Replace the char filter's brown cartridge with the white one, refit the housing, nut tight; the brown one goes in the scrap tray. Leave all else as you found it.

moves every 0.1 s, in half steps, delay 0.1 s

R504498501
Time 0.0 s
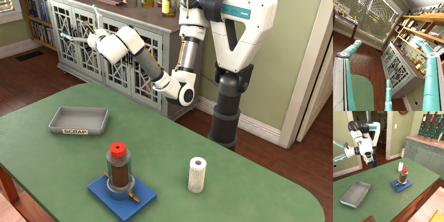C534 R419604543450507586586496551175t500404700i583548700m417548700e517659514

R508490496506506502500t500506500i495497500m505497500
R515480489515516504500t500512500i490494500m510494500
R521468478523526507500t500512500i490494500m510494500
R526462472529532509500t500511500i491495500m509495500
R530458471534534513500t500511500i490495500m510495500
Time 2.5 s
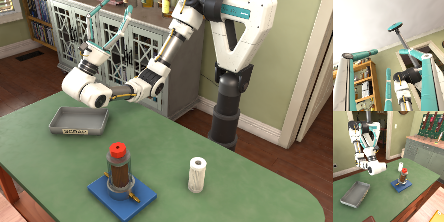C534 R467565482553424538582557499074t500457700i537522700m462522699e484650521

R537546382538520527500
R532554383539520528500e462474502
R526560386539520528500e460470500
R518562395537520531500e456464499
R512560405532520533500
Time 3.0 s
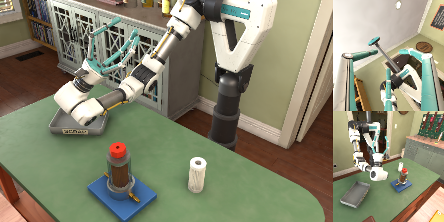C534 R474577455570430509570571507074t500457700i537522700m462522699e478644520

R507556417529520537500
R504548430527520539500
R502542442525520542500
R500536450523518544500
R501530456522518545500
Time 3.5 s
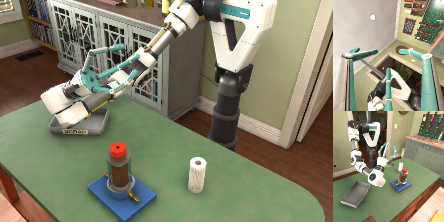C534 R475590439587452487549586514074t500457700i537522700m462522699e468635520

R501526459521518544500
R501524464519520545500
R500522469518520544500
R501518472518520544500
R502516473518520544500
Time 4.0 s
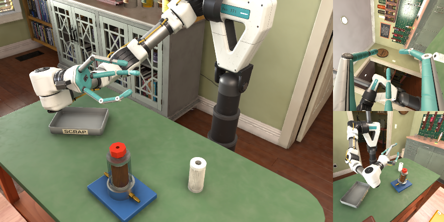C534 R475598430594485470522595522074t500457700i537522700m462522699e459627524

R502514476516520545500
R502512476516520545500
R503512479516520545500
R503510479515520544500
R504510480514518546500
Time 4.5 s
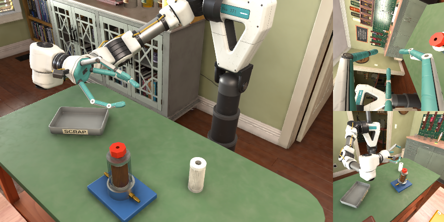C534 R475603424588520457495595532074t500457700i537522700m462522699e451619530

R504508480514518546500
R506510481514518546500
R506508481514518546500
R507508482512518547500
R507506482512518547500
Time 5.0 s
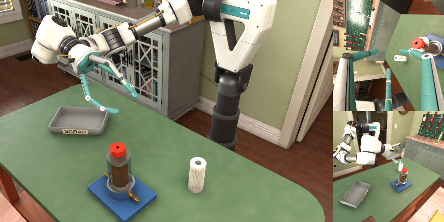C534 R474608419570551450469585543074t500457700i537522700m462522699e446609533

R509508484511518546500
R509508484511518546500
R507508485511518546500
R507506485512516547500
R510508485512516547500
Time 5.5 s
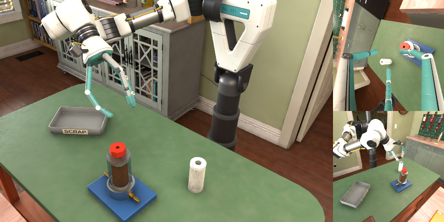C534 R473612416542574448450567555074t500457700i537522700m462522699e442599532

R511508483512516547500
R511508483512516547500
R509508484511516546500
R510508485509516545500
R509510487509514542500
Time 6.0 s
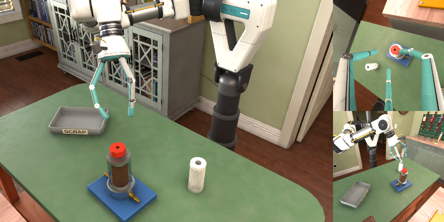C534 R472615412508587452438542566074t500457700i537522700m462522699e442587525

R508506491507510532500
hold
hold
hold
R503498500
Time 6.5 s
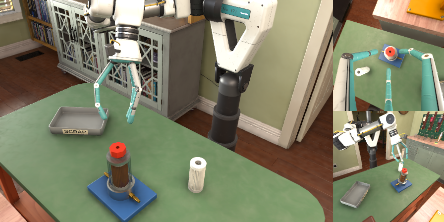C534 R471616411493589454436531570074t500457700i537522700m462522699e443583521

hold
hold
R506498500
R507496501
R508496499
hold
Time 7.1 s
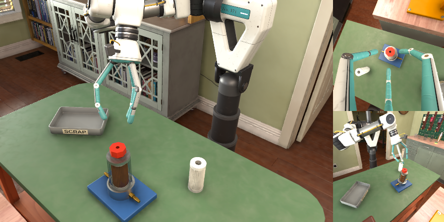C534 R472616411494589454436532570074t500457700i537522700m462522699e443583520

hold
hold
R501504493508504499500
R499512486518510494500
R498520475529514491500
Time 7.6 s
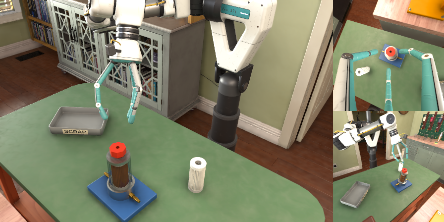C534 R472617411494590456437530572074t500457700i537522700m462522699e445582518

R496526468534518487500
R494530466539520488500
R494530466539520491500
R495528469538518493500
R496526471534518494500
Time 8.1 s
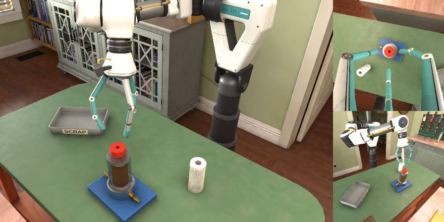C534 R470623406498598482449514585074t500457700i537522700m462522699e455578500

R497520476528516495500
R499516483521512497500
R499508492514508499500
hold
hold
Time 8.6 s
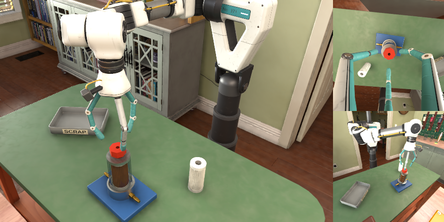C534 R469628403500600499458501591074t500457700i537522700m462522699e463575490

hold
hold
hold
R503514500500498500500t500503500i498498500m502499501
R501528498t500505500i496497500m504497501
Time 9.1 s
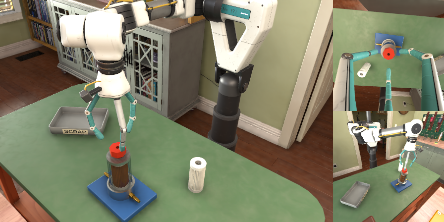C534 R469628403500600500458500591074t500457700i537522700m462522699e463575490

R501542498t500505500i496497500m504497500
R501542498t500505500i495497500m505497500
R503538500t500506500i495497500m505497500
R504530501t500506500i495497500m505498500
R504518501t500506500i495497500m505497500
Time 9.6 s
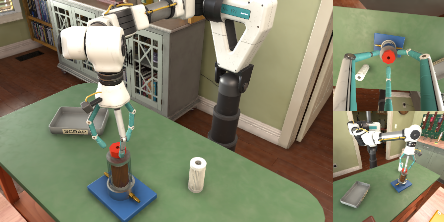C534 R469636402500600500458500591057t500466700i530517700m470517700e463579490

Rt500506500i495497500m505497500
Rt500506500i495497500m505497500
Rt500506500i495497500m505497500
Rt500506500i495497500m505497500
Rt500506498i493496498m507496498
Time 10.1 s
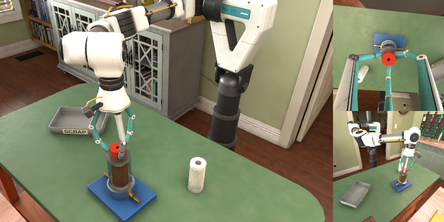C534 R469638403500600500458500591042t500474700i524514700m476514700e463580490

Rt500517494i479488492m521488492
Rt500527490i466480485m534480485
Rt500531488i462477482m538477482
Rt500530489
Rm537477483
hold
hold
R503496503
R502496504
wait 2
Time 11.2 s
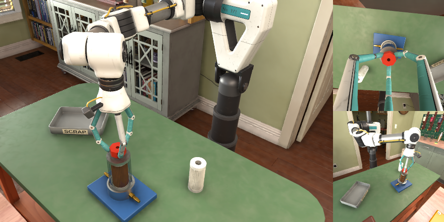C534 R469638402500600500458500591037t500477699i522513699m478514699e463580491

R503498503500496500500
R503500503500490500500
R503502503500472500500
R503502503500452500500i464476483
R503502503500420500500
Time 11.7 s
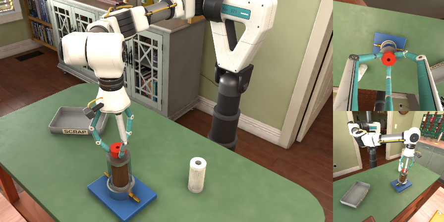C534 R469638403500600500450500586037t500477699i521513699m478513699e463580491

R502500501500392500500
R502500501500370500500
R502500501500360500500
R500500503500358500500
R500498503500356500500e500500500
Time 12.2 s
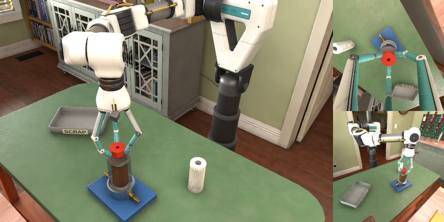C534 R469638403500600500401500511037t500476699i521513699m478513699e462578491

R502498501500358500500i465476483m536476483
R502496501500358500500
R502496501500358500500
R502494501500368500500
R502494501500406500500
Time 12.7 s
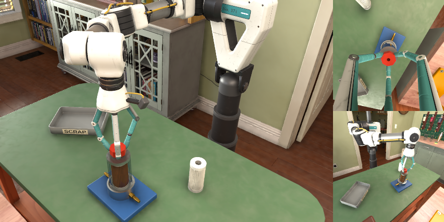C534 R469638403500600500439500420037t500476699i522513699m478513699e462577491

R502494501500450500500
hold
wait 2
Rt500523493i473481489m527482489
R502496501500504500500t500508498i490493497m510494497
R502496501500508500500t500499500i501500500m499500500
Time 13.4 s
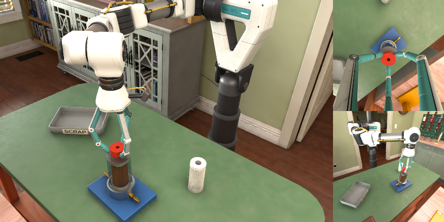C534 R469638403500600500458500409037t500476699i522513699m478513699e462577491

R502496501500518500500t500499500i501501500m499501500
R503496500500536500500t500499500i501501500m498501500
R504496501500558500500t500499500i501501500m498501500
R504496501500588500500t500495500i504503500m495502500
R506498500500616500500t500493500i504503500m495502500
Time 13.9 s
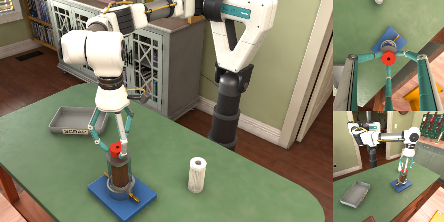C534 R468638403500600500438500421044t500472699i525514700m475515699e462577492

R506498500502634501500
R506498500502640501500e507512495
R503498500500642500500
R503498500499642502500
R502498501499642502500
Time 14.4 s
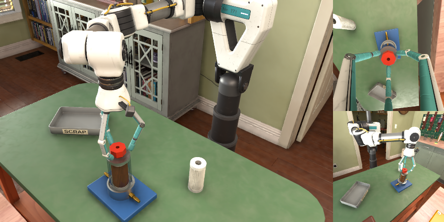C534 R469638403500600500400500507055t500466699i529517700m471517699e462579491

R504496501499642502500
R504498501500642500500
R504498501500644500500
R503498500500644500500
R504498501500642500500
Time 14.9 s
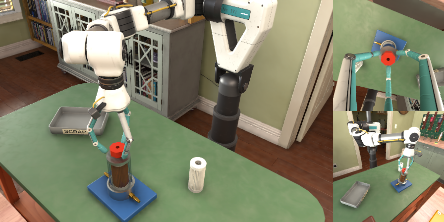C534 R468638403500600500446500584055t500466699i529517700m471517699e462580491

R504498501500642500500e505512494
R504498501500642500500
R504498501500642500500
R504498501502642501500
R504498501502642501500
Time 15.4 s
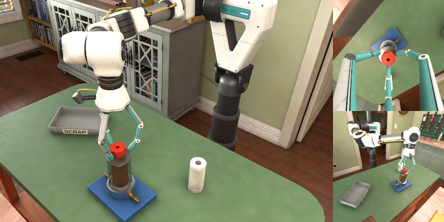C534 R468638403500600500546500589055t500466699i529517700m471517699e463582491

R503498500502644501500
R503498500499644502500
R503498500499642502500e505516497
R504498501500642500500
R504498501500642500500
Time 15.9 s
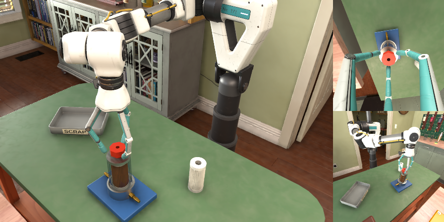C534 R468638403500600500600500495055t500466699i529517700m471517699e463584490

R503498500500642500500
R503498500500638500500
R504498501500620500500
R504498501500596500500
R504498501500558500500
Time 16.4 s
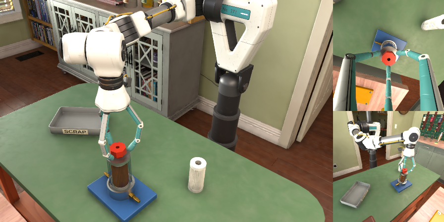C534 R468638403500600500551500414055t500466699i529517700m471517699e464586490

R503498500500528500500
hold
hold
R504496501
Rt500502500i497499500m502499500
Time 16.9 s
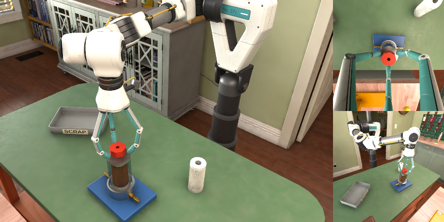C534 R468638403500600500535500406055t500466699i529517700m471517699e464587490

Rt500504500i495497500m504498500
R504498501t500504500
Rt500504500i496497500m504498500
R504498501500498500500t500504500i496497500m504498500
R504498501500496500500t500504500i499500500m504498500
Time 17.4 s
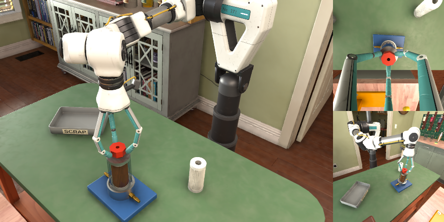C534 R469638403500600500535500406043t500472699i524514700m476514700e464587490

R504498501502490501500t500504500m500499500
R503498503502470501500t500504501
R504498501500444500500t500502499i494496498m505497498
R504498501500408500500t500506497i488491496m514493496
R503498500500382500500t500508497i487490496m516493496
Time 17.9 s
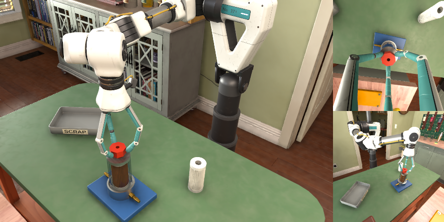C534 R469638403500600500554500416041t500474699i522514699m476513699e464586490

R504496501500366500500t500509498
R503496503500360500500t500511498i486490496m516493496e499496502
R503496503500358500500t500512497i484489495m518492495
R504496501500356500500t500513497i483489495
R504496501500356500500m519491494
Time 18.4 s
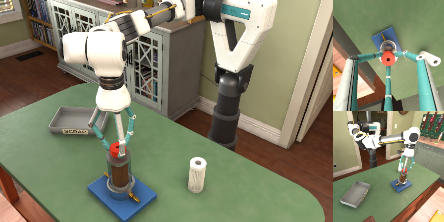C534 R469638403500600500600500508038t500475699i521513699m477513699e463584490

R504496501500358500500i484489495
R504496501500358500500
R504498501500358500500
R504498501500356500500
R504496501500356500500
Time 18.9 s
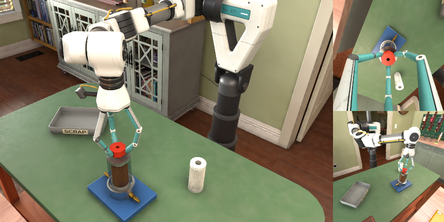C534 R469638403500600500544500590038t500474699i522513699m478513699e463581491

R504496501500356500500
R504496501500358500500
R504498501500358500500
R504498501500358500500
R504496501500358500500t500513496i482489494m517491495e501500498
